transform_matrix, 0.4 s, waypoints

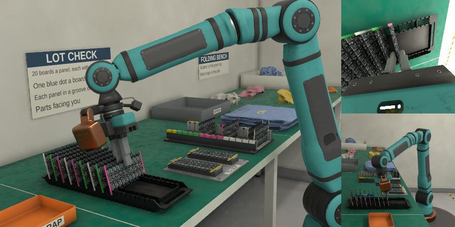R 308 611 84, -24 -8 -97, -92 -32 25, 14. Camera -524 1111 407, 77 -61 -20, -63 -78 -3
matrix: 0.326 -0.916 -0.235 0.308 -0.945 -0.315 -0.084 0.611 0.003 0.250 -0.968 0.084; gripper: 0.014

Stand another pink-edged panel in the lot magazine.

matrix: 0.326 -0.916 -0.235 0.308 -0.945 -0.315 -0.083 0.611 0.002 0.249 -0.968 0.083; gripper: 0.000
